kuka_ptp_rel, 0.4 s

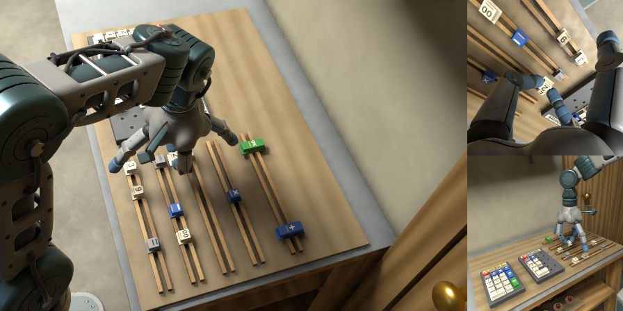R joints 16 -60 5 116 -8 56 -53, 437 210 82, -2 9 -100, -23 97 9, 14, tips 0 -16 157, 107 0 150, 0 17 157, -107 0 150. Torso joints 529. Camera 406 -336 865, 14 56 -82, 99 -10 10

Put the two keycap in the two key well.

PTP_REL {A1 -7.64, A2 -1.51, A3 1.80, A4 -1.68, A5 -2.95, A6 -3.19, A7 11.60}
GRIP(0.4)
